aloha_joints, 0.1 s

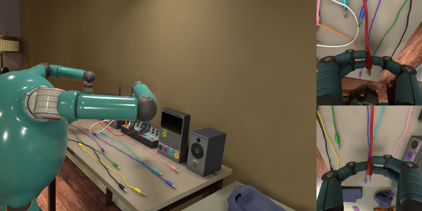R joints 83 55 -61 102 87 -103 58, 462 -188 144, 0 -13 -99, 100 8 -1, 6, tips 0 -11 128, 12 11 129, -12 12 130. L joints 80 79 -66 116 94 -96 69, 396 312 141, -5 15 -99, -97 -24 1, 6, tips 0 11 129, 12 -12 130, -12 -12 131. Torso joints 485. Base. Camera -241 -1085 554, 66 72 -22, 75 -65 9
[1.396, 1.384, -1.150, 2.024, 1.636, -1.671, 1.199, 0.05, 0.000, 0.011, 0.129, 0.012, -0.012, 0.130, -0.012, -0.012, 0.131, 1.451, 0.959, -1.071, 1.772, 1.520, -1.791, 1.017, 0.04, 0.000, -0.011, 0.128, 0.012, 0.011, 0.129, -0.012, 0.012, 0.130, 0.485, 0.000, 0.000, 0.000]

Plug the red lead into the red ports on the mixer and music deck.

[1.394, 1.377, -1.154, 2.012, 1.633, -1.670, 1.192, 0.00, 0.000, 0.001, 0.122, 0.012, -0.002, 0.125, -0.012, -0.001, 0.124, 1.450, 0.952, -1.075, 1.758, 1.516, -1.789, 1.008, 0.00, 0.000, 0.003, 0.118, 0.012, -0.001, 0.123, -0.012, -0.001, 0.122, 0.486, -0.003, 0.000, 0.000]
